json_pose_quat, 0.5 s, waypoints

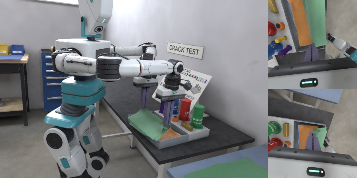R 537 -182 97, -1 0 -100, -74 -67 1, 3. L 399 -30 98, 0 0 -100, -74 -67 0, 2. Base. Camera 555 -1044 489, -20 94 -28, 97 23 8
{"right": {"position": [0.537, -0.182, 0.097], "rotation": [0.003, 0.914, -0.406, -0.002], "gripper": 0.003}, "left": {"position": [0.399, -0.030, 0.098], "rotation": [0.000, 0.914, -0.406, 0.000], "gripper": 0.002}, "base": [0.000, 0.000, 0.000]}

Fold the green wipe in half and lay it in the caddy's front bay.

{"right": {"position": [0.567, -0.156, 0.069], "rotation": [0.002, 0.914, -0.405, 0.001], "gripper": 0.002}, "left": {"position": [0.429, -0.003, 0.069], "rotation": [-0.001, 0.914, -0.405, 0.000]}}
